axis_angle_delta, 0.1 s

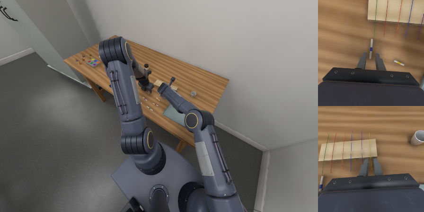R 528 364 35, 63 15 -76, 23 -97 0, 16. L 412 513 30, 25 5 -97, 21 -98 0, 26. Camera 26 51 699, 41 37 -83, 67 -74 0

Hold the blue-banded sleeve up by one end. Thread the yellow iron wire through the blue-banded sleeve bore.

right position: 0.6 0.1 -1.1; rotation: -0.07 -1.00 -0.06 0.7
left position: 0.5 0.1 -1.2
